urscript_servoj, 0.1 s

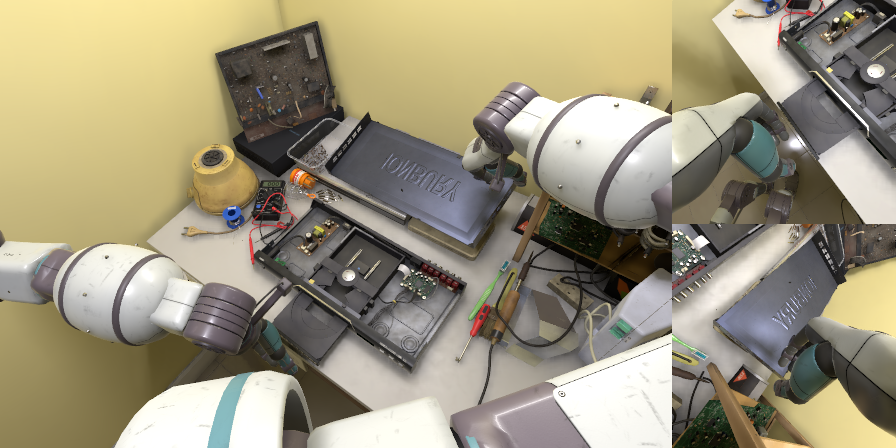R joints -10 96 23 106 64 -56 -22, 623 -665 929, 0 -68 -73, 74 49 -46, 26, tips 21 35 153, 30 81 154, 6 81 154. L joints 97 16 -101 129 56 -94 153, 372 -150 806, -34 -37 -86, -72 -49 49, 36, tips 21 -30 153, 30 -86 154, 6 -87 155. Torso joints 438. Camera 67 -283 1589, 61 -1 -79, -14 -99 -9
servoj([-0.1776, 1.6750, 0.4042, 1.8446, 1.1175, -0.9838, -0.3878]) # right
rq_move(200) # right
set_thumb([0.021, 0.035, 0.153]) # right
set_index([0.030, 0.081, 0.154]) # right
set_middle([0.006, 0.081, 0.154]) # right
servoj([1.6872, 0.2707, -1.7626, 2.2495, 0.9740, -1.6388, 2.6698]) # left
rq_move(178) # left
set_thumb([0.021, -0.030, 0.153]) # left
set_index([0.030, -0.086, 0.154]) # left
set_middle([0.006, -0.087, 0.155]) # left
set_torso([0.438])

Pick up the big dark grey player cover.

servoj([-0.2324, 1.7267, 0.3930, 1.7755, 1.1507, -0.8976, -0.3971]) # right
rq_move(210) # right
set_thumb([0.022, 0.038, 0.153]) # right
set_index([0.030, 0.079, 0.154]) # right
set_middle([0.006, 0.079, 0.154]) # right
servoj([1.6947, 0.2403, -1.7558, 2.1855, 0.9874, -1.6180, 2.6421]) # left
rq_move(177) # left
set_thumb([0.022, -0.030, 0.153]) # left
set_middle([0.006, -0.087, 0.154]) # left
